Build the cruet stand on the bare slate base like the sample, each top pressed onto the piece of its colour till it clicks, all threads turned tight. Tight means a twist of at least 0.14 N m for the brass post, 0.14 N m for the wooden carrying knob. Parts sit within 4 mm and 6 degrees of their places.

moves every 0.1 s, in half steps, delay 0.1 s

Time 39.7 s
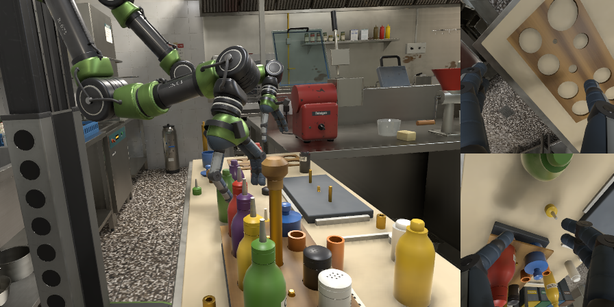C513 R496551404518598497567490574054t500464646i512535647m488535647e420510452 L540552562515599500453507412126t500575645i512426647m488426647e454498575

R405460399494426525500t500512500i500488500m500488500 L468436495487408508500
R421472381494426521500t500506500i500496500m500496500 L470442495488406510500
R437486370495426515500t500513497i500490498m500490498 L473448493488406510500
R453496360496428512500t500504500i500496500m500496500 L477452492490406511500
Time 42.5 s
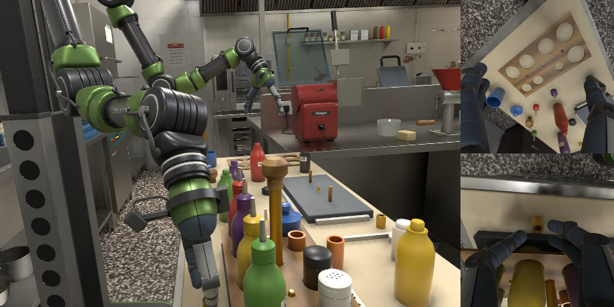C513 R487569348509600502476500597027t500477645i512522646m488522646e421504430 L532533559500600500579500439126t500575645i512426647m488426647e437507572

R498528500i500498500m500498500
R498532500t500502500i500499500m500499500
R498524502500500500500t500506498i500496499m500495499
Rt500501500i500499500m500499500
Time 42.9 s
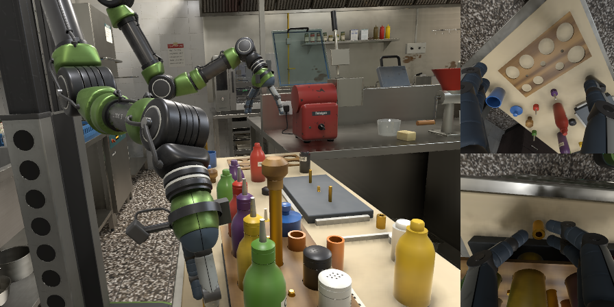C513 R487573348508600502476500597021t500481645i512519646m488519646e422503429 L532533559500600500579500439126t500575645i512426647m488426647e437507572

R498504502t500504499i500497499m500497499
Rt500498501i500501500m500501500
Rt500502500i500498500m500498500
Rt500502501i500497501m500497501
Ri500497501m500497501
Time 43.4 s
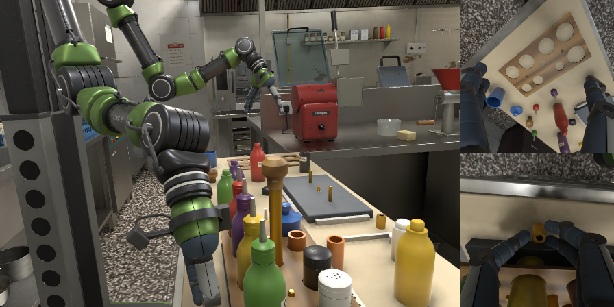C513 R487574348508600502476500597016t500483645i512517646m488517646e422503429 L532533559500600500579500439126t500575645i512426647m488426647e437507572

Rt500503501i500496501m500496501
Rt500501500i500499500m500499500
Rt500505499i500496499m500496499
Rt500509496i500493497m500493497
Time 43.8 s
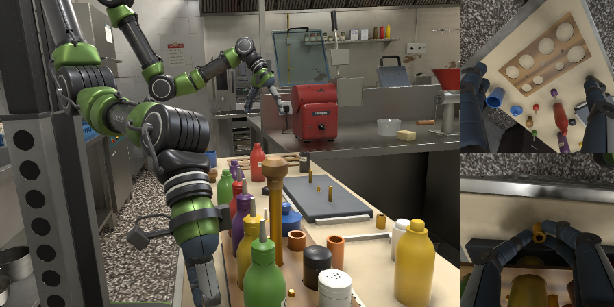C513 R487574348508600502476500597011t500486645i512514647m488514647e422503429 L532533559500600500579500439126t500575645i512426647m488426647e437507572

R497494504m500492497
R497480504i500493498
R495462505i500493498
R489442514500500502500
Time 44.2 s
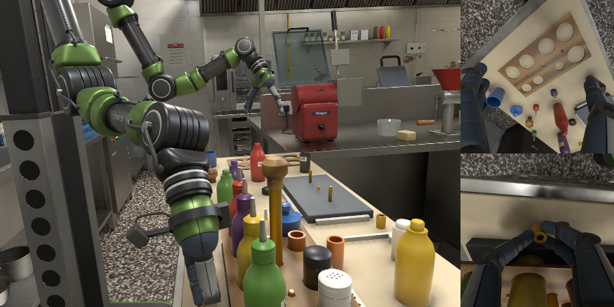C513 R486571348508600502476500597007t500488644i512512646m488512646e422504429 L532533559500600500579500439126t500575645i512426647m488426647e437507572

R481428529499502504500t500507498
R470420556499502506500
R463422585499504508500t500508497i500493497m500493498
R471428611498504510500
